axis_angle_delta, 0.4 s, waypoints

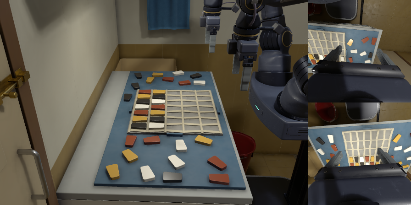R 373 -53 290, 0 0 -100, -3 100 0, 110. L 327 304 302, 0 0 -100, 0 100 0, 110. Base. Camera 533 1101 650, 5 -88 -48, -100 -5 -2

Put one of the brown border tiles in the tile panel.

right position: 0.2 -4.6 -4.6; rotation: 0.00 0.00 1.00 35.0; gripper: 5.8
left position: 5.6 -1.4 -4.8; rotation: -0.02 0.08 1.00 2.8; gripper: 4.9
